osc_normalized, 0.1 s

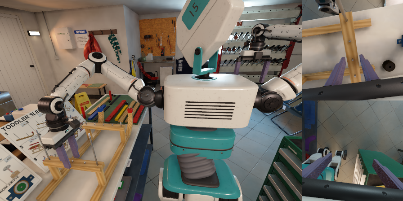R 319 -300 366, 0 0 -100, 0 -100 0, 128. L -155 546 150, 0 0 -100, -100 1 0, 44. Base. Camera -530 129 602, 90 15 -40, 15 -99 -4

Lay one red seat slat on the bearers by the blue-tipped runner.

[0.000, 0.000, 0.000, 0.000, 0.000, 0.000, -1.00, 0.000, 0.003, 0.092, 0.000, 0.000, 0.000, 0.31, 0.000, 0.000, 0.000]
